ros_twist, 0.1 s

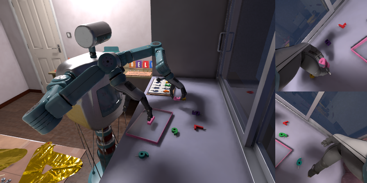R 471 -227 245, 0 0 -100, 100 0 0, 96, tips 15 -12 123, 21 106 124, 4 106 125. L 478 258 65, 1 0 -100, -99 -12 -1, 40, tips 16 -19 125, 21 -73 125, 4 -74 125. Base. Camera 774 -679 622, -48 75 -46, 86 51 -7

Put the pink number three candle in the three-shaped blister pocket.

right_twist: {linear: {x: 0.000, y: 0.000, z: 0.000}, angular: {x: 0.00, y: 0.00, z: 0.00}}
right_gripper: {position: 0.096}
right_thumb: {thumb_x: 0.000, thumb_y: 0.000, thumb_z: 0.000}
right_index: {index_x: 0.000, index_y: 0.000, index_z: 0.000}
right_middle: {middle_x: 0.000, middle_y: 0.000, middle_z: 0.000}
left_twist: {linear: {x: -0.137, y: 0.179, z: -0.001}, angular: {x: 0.00, y: 0.02, z: 0.08}}
left_gripper: {position: 0.025}
left_thumb: {thumb_x: 0.000, thumb_y: 0.000, thumb_z: 0.000}
left_index: {index_x: 0.000, index_y: 0.000, index_z: 0.000}
left_middle: {middle_x: 0.000, middle_y: 0.000, middle_z: 0.000}
cmd_vel: {linear: {x: 0.000, y: 0.000}, angular: {z: 0.00}}
